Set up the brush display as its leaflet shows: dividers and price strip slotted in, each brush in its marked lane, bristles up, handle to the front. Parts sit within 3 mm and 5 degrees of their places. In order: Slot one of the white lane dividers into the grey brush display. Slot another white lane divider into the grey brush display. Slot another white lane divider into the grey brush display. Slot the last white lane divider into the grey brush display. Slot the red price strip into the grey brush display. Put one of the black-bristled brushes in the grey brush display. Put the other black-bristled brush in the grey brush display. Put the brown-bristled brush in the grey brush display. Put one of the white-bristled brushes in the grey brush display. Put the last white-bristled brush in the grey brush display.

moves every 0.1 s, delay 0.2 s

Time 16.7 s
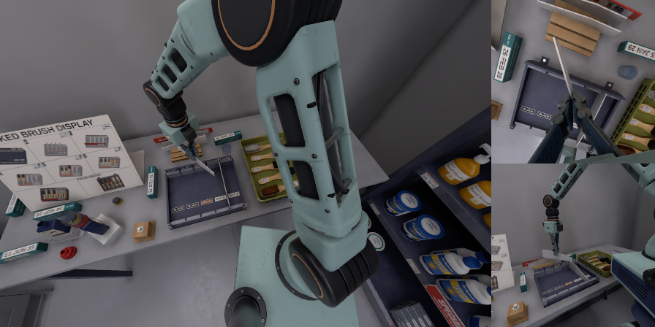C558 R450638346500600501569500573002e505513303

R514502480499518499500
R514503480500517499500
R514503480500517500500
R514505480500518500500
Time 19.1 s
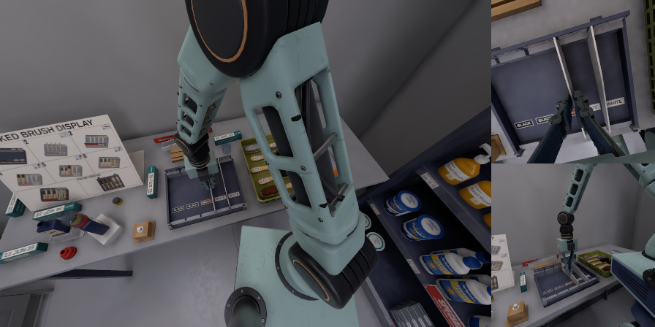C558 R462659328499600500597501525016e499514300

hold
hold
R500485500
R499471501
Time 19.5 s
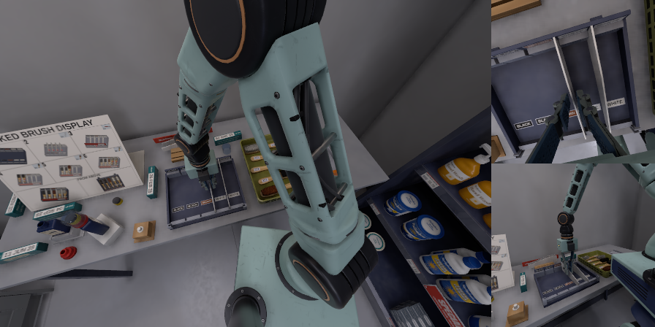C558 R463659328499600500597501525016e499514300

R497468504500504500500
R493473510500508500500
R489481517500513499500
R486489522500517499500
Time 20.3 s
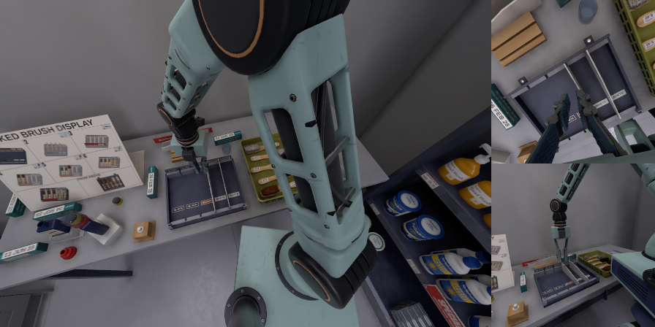C558 R455644340500600500600500492016e501512297

R484500523501519500500
R484500523501518500500
R485500524501518501500
R485501524500519501500
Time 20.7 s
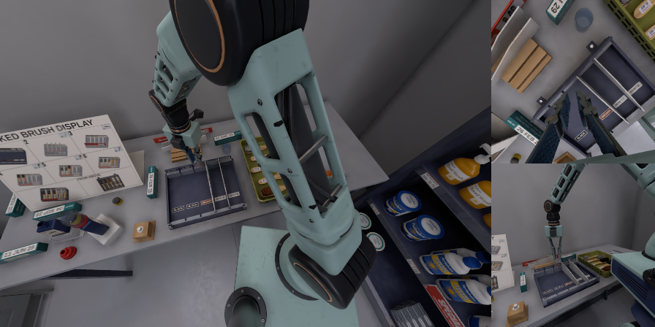C558 R448643350500600500593500464016e494518301

R484501524500519500500
R484502523500519500500
R484502523501519500500
R484502524501519500500
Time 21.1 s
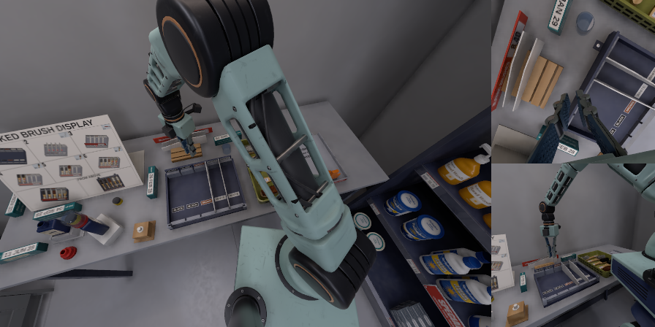C558 R441644361500600500579500439016e488525306

R484503524501518500500
R485504524500518500500
R484504523500519501500
R484506524501519501500
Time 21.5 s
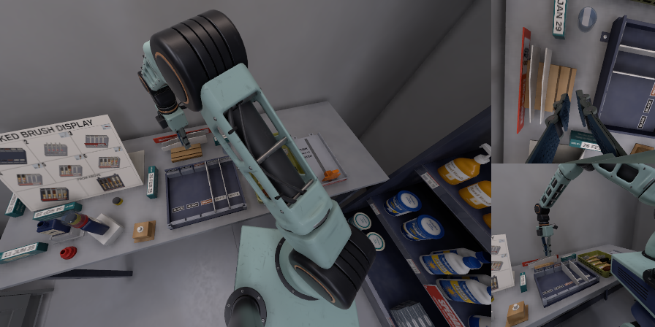C558 R434645371501600500559499419016e482534310

R484508524501518500500
R485511523501518500500
R488515518501514500500
R492517512500509501500
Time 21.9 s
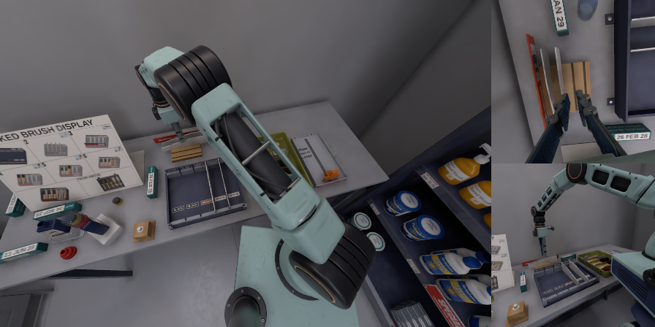C558 R428648381501600500534500406016e477547316

R496512506500505501500
hold
hold
hold
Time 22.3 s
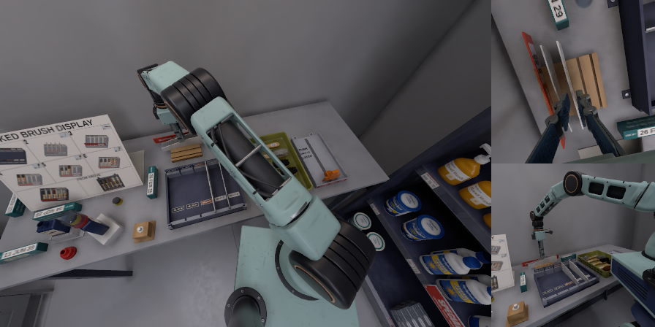C558 R425653385500600500525500403016e475554319

R500509500
R500516501
R500520500
R500517500
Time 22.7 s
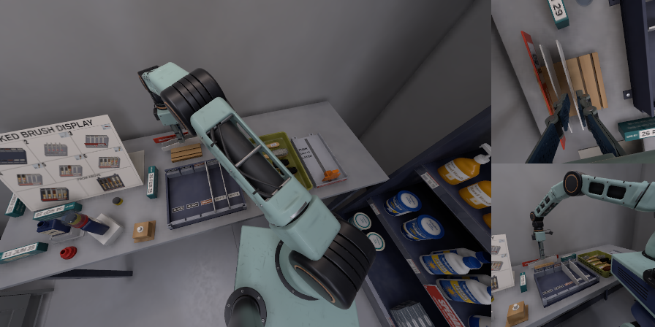C558 R425657385500600500525500403016e474556319

R500509500
R500503500
hold
R500500500500500500484
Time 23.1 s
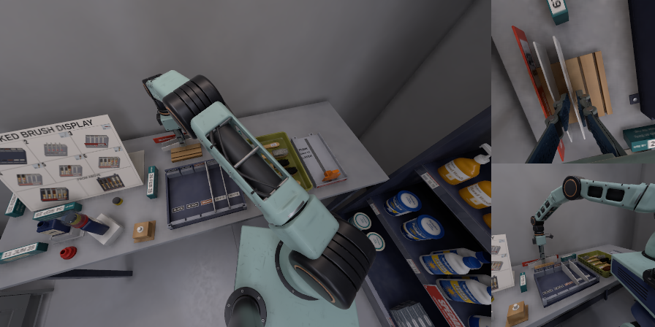C558 R425661385500600500525500403016e474558320

hold
hold
hold
hold
hold
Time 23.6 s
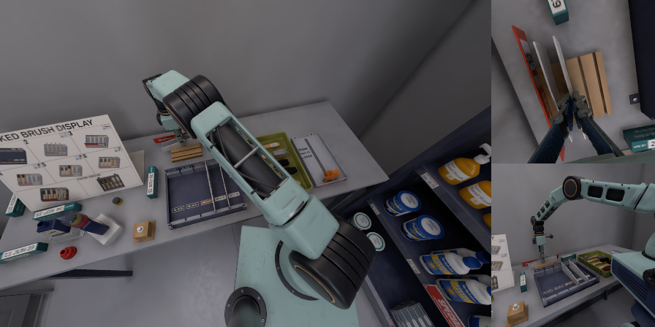C558 R425661385500600500525500403002e474558320

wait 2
R500486500
R500471500
R501463499
R501463497500498500500
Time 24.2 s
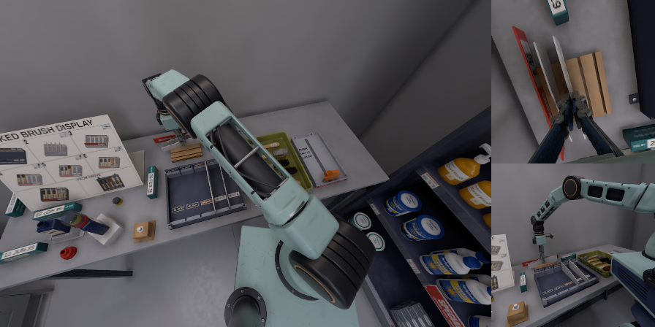C558 R425657385500600500525500403002e475555319

R504470490500492500500
R507478482500487500500
R509486477500484500500
R510491476500482499500
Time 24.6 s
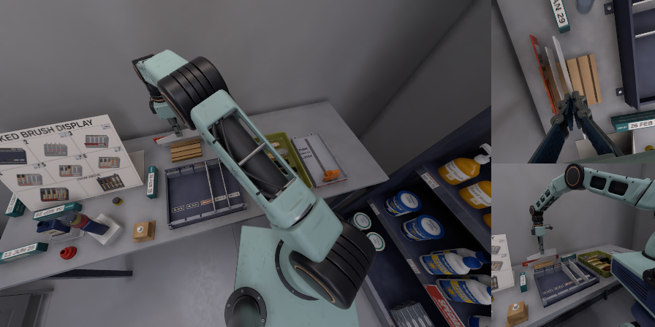C558 R427643382500600501533501406002e478543314

R510494476500481499500
R509495475499482500500
R510496476499482500500
R510497475499482499500
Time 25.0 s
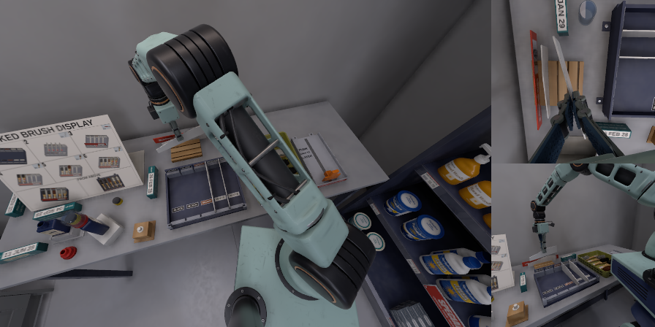C558 R431639371500600501557501418002e482532308

R510498476500482499500
R509499476500482500500
R510498476500482500500
R510498476499482500500
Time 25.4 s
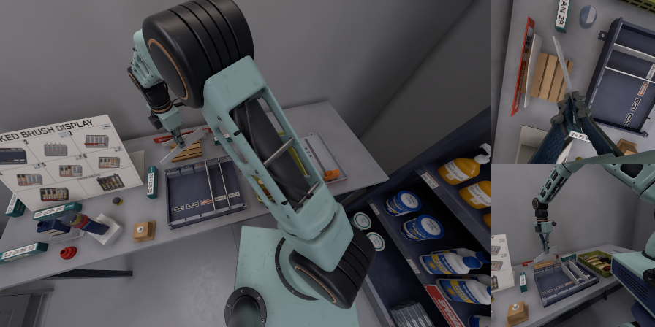C558 R435638360500600501577501437002e487523303

R510499475499482499500
R510500476500482499500
R510500475500482500500
R510500475499482500500
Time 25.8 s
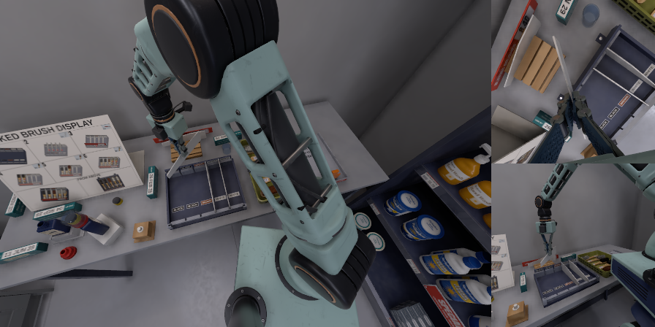C558 R439638350500600501592501460002e492517298

R510500476499482500500
R509501476499482500500
R510502476500482500500
R510504476500482499500
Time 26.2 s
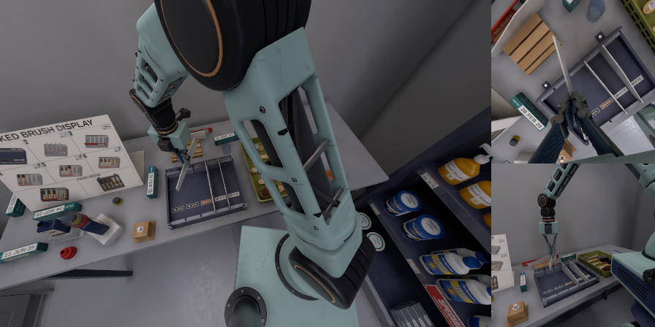C558 R443638339499600500599501487002e497512294

R510506476500482499500
R510509477499483500500
R507513481499487500500
R505515488499491500500
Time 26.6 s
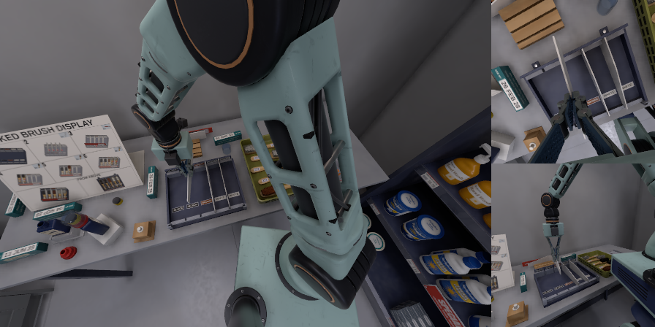C558 R448640328499600501599501515002e500509291

R502511494
R501503498500499500500
hold
hold
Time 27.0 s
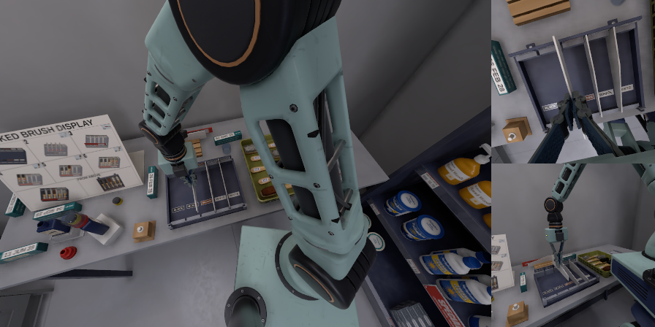C558 R449645324499600500597501526002e499510292

R499507500
R499514499501500499500
R499516499
R500515500
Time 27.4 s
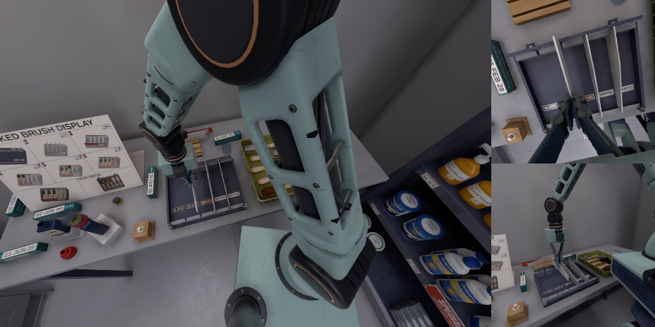C558 R449647324499600500597501525002e497511293

R500514502
R500513502
R499511501
R500511500
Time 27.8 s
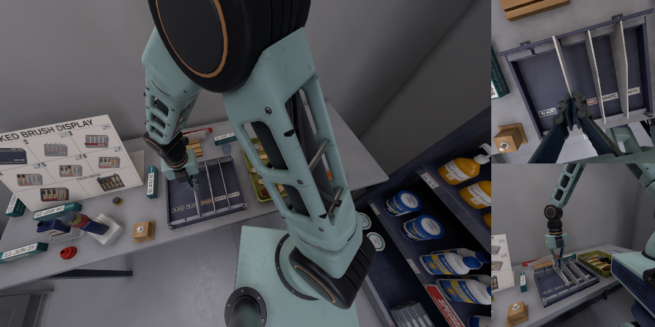C558 R449654324500600501597499525002e494514295

R500511500
R500510500500500501510
R500506500
R500502500
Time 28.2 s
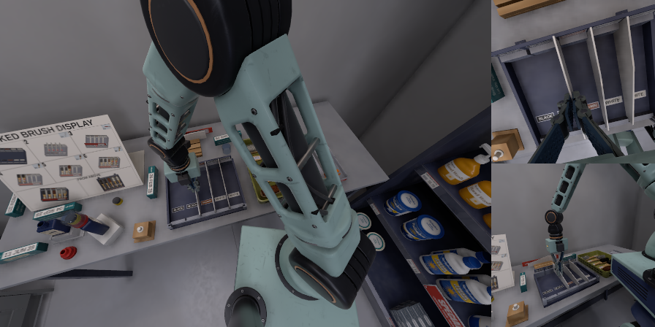C558 R449658324500600501597500525002e491517297

hold
R500500500
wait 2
R500485500
R500471501
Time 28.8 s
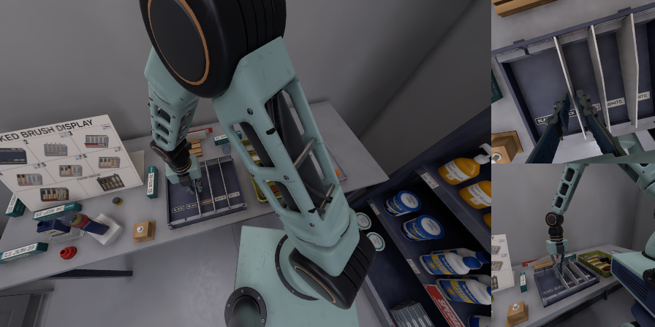C558 R449659324499600501597500525016e491517297

R498468506500504500500
R495474512500508499500
R492482520499513499500
R490488526499517500500
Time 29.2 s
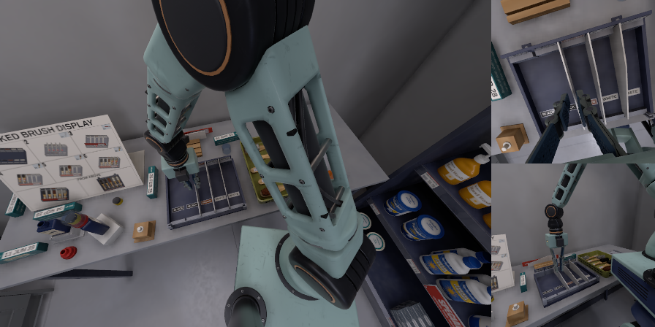C558 R448649326499600501598500521016e497512293

R489494529500519500500
R489497529500519500500
R489498528500519500500
R489499529501519500500
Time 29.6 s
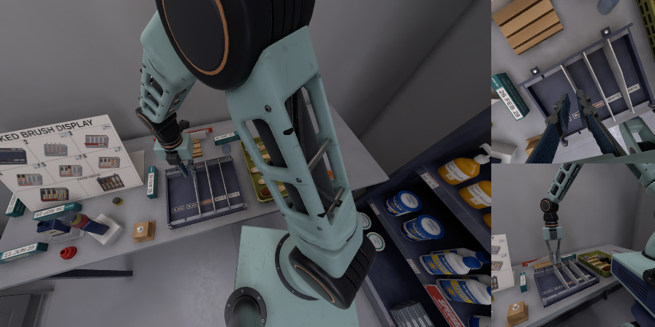C558 R444644337500600500600500496016e494515297

R489500528501518500500
R489500528500519500500
R490501529500519500500
R489501529501519500500
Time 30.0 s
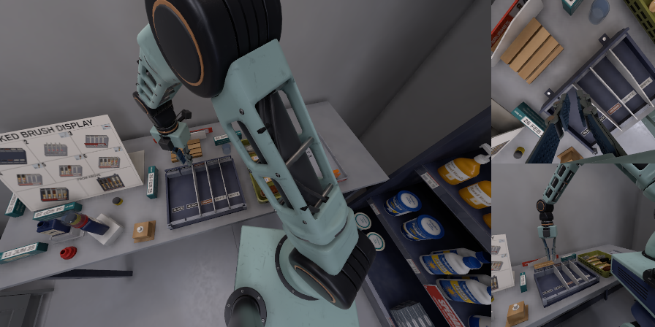C558 R440643349501600500595500468016e489521302

R489501529501519500500
R489501529501519501500
R489503529500519501500
R490503528500518500500
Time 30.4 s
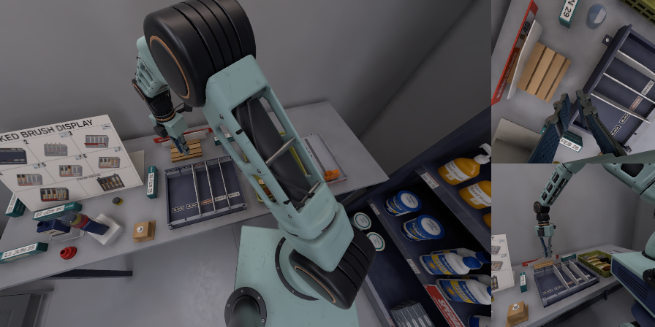C558 R435644362501600500581499442016e484529307

R489503529501519500500
R489503529501519500500
R489504528501519500500
R489506529501519500500
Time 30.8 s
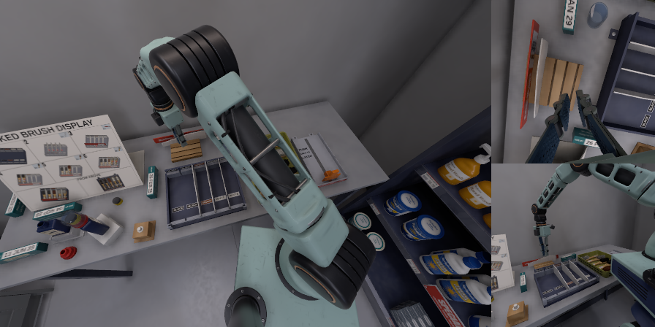C558 R430645375501600500562499421016e479540313

R489509529501519501500
R490511528500518501500
R492515521500514501500
R495517514501509500500
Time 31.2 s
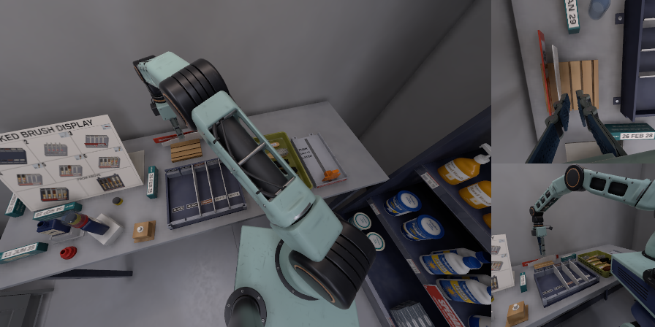C558 R426648387501600500537499407016e476557321

R497512507
hold
hold
hold
